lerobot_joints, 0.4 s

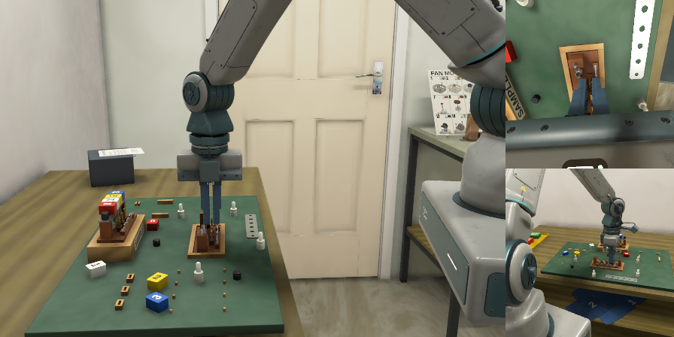R joints -23 43 -34 109 37 40 45, 547 -27 54, 0 0 -100, -98 -21 0, 6. Torso joints 521. Base. Camera 347 778 354, 15 -96 -25, -99 -15 0
{"j1.pos": -23.0, "j2.pos": 43.2, "j3.pos": -34.3, "j4.pos": 108.6, "j5.pos": 37.0, "j6.pos": 39.8, "j7.pos": 44.6, "grip.pos": 6, "t1.pos": 520.8, "forward.pos": 0.0, "left.pos": 0.0, "turn_left.pos": 0.0}

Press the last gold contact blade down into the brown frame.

{"j1.pos": -23.4, "j2.pos": 42.1, "j3.pos": -35.0, "j4.pos": 108.9, "j5.pos": 36.3, "j6.pos": 40.3, "j7.pos": 45.0, "grip.pos": 7, "t1.pos": 520.9, "forward.pos": 0.0, "left.pos": 0.0, "turn_left.pos": 0.0}
